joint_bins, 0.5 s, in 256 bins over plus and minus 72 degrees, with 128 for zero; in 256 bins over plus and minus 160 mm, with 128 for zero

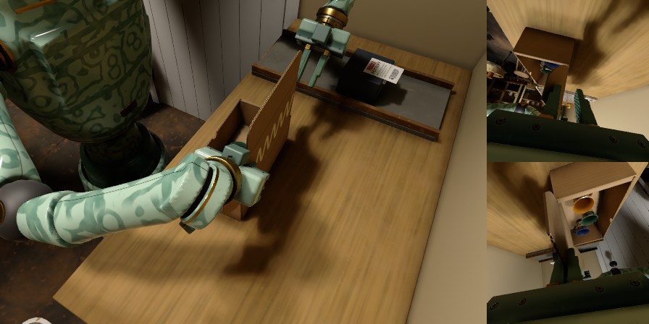R joints 79 27 -46 72 136 -108 -18, 590 -96 182, -7 73 -68, -100 -6 4, 3. L joints 87 49 -68 81 147 -89 -33, 571 189 166, 1 -74 -67, 100 4 -3, 25. Torso joints 267. Base. Camera 766 -397 669, -31 50 -81, 85 52 0

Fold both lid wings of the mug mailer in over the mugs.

128 128 128 128 128 128 128 0 129 120 127 130 121 134 133 120 128 128 128 128
